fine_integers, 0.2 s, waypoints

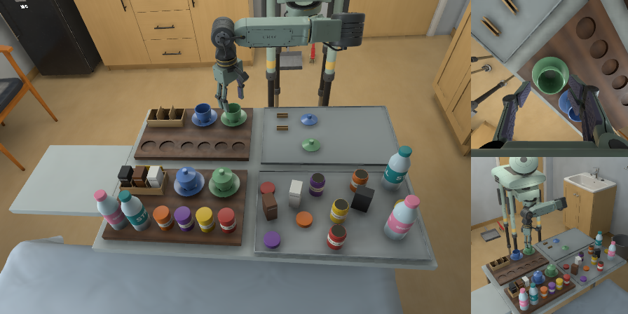R 617 -217 114, 0 0 -100, 80 -60 0, 68. Base. Camera 1445 16 804, -63 -19 -76, -18 98 -10
61743,-21660,11385,-28122,-13973,30,6774,0,0,0

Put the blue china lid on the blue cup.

61514,-18977,13285,-28117,-13953,28,2779,-11,15,1
